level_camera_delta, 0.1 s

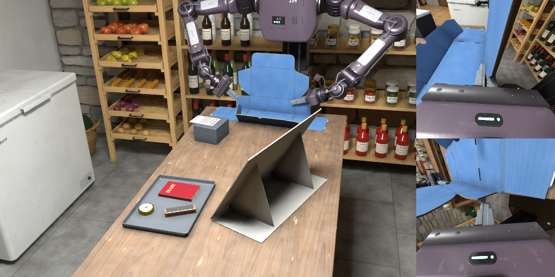R 101 812 2061, 75 57 -34, -52 82 24, 0. L 352 790 1922, -86 35 37, 40 1 92, 3. Base. Camera 1694, -3 45 89, 100 6 0

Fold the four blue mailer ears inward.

R500502471500500500501 L500501499501500500497 B500500500
